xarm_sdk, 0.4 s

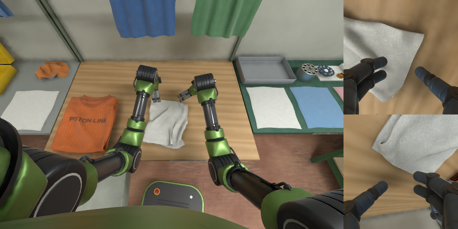R 619 10 903, 12 53 -84, -72 62 29, 39, tips 0 -29 146, 12 27 147, -12 27 146. L 607 164 896, -3 -11 -99, 98 20 -5, 42, tips 0 30 145, 12 -29 147, -12 -29 147. Base. Head 8 60. Camera 100 10 1596, 49 7 -87, 14 -99 0
right.set_servo_cartesian([618.9, 10.1, 902.8, 160.7, 27.3, -139.9])
right.set_gripper_position(262)
right.move_thumb(0.0, -28.7, 145.6)
right.move_index(11.5, 27.3, 146.7)
right.move_middle(-11.5, 27.1, 146.4)
left.set_servo_cartesian([607.0, 163.9, 896.2, -177.1, 6.0, 102.0])
left.set_gripper_position(286)
left.move_thumb(0.0, 30.4, 145.2)
left.move_index(11.5, -28.9, 146.6)
left.move_middle(-11.5, -29.3, 146.6)
base.move(0.0, 0.0, 0.0)
head.move(7.9, 60.1)

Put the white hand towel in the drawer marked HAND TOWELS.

right.set_servo_cartesian([623.3, 21.0, 892.9, 169.5, 19.6, -123.1])
right.set_gripper_position(261)
right.move_thumb(0.0, -28.9, 145.6)
right.move_index(11.5, 26.8, 146.6)
right.move_middle(-11.5, 27.3, 146.3)
left.set_servo_cartesian([617.7, 165.8, 888.0, -176.5, 5.5, 99.3])
left.set_gripper_position(277)
left.move_thumb(0.0, 29.4, 145.1)
left.move_index(11.5, -29.1, 146.6)
left.move_middle(-11.5, -28.3, 146.5)
base.move(-0.1, -0.1, 0.0)
head.move(8.0, 60.1)
